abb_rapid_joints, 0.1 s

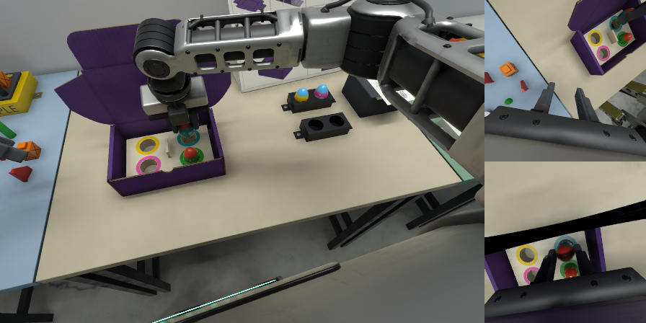R joints 78 13 -91 86 66 -83 78, 480 -4 78, 21 -1 -98, -5 -100 0, 35. L joints 92 70 -98 103 104 -68 -20, 447 286 151, 12 -35 -93, -77 -63 14, 40. Torso joints 419. Base. Head -17 57. Camera 106 -20 478, 52 -16 -84, -30 -96 0
T_ROB_R: MoveAbsJ [77.7,13.2,-91.1,86.3,66.4,-82.9,78.0], vmax, fine, tool0;
T_ROB_R: g_MoveTo 35.0;
T_ROB_L: MoveAbsJ [92.3,70.0,-98.0,102.6,103.9,-67.7,-20.2], vmax, fine, tool0;
T_ROB_L: g_MoveTo 40.1;
Set_torso [418.8];
Set_base [0.0,0.0,0.0];
Set_head [-17.2,57.3];

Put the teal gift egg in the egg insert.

T_ROB_R: MoveAbsJ [75.9,12.9,-92.0,85.0,64.7,-81.1,77.8], vmax, fine, tool0;
T_ROB_R: g_MoveTo 32.3;
